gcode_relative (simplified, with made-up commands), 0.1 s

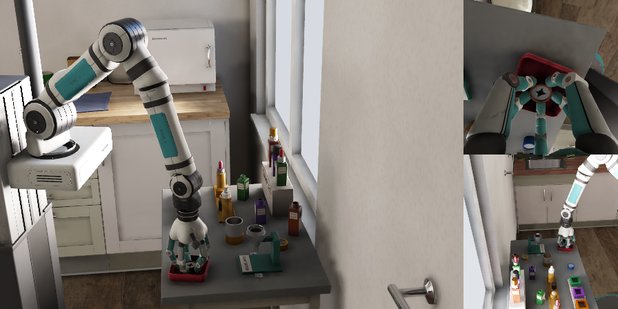R 472 -120 27, 0 0 -100, -85 52 0, 37, tips 0 -26 147, 25 -8 146, 16 22 147, -16 23 147, -26 -8 147. Camera 789 -1593 968, -12 92 -38, 99 12 -2

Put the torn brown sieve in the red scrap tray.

G91 G1 X0.0 Y0.0 Z0.0 A0.0 B0.0 C0.0 S38.7
M100 (index) 0.7 -1.3 0.4
M100 (little) -1.7 -0.4 0.4
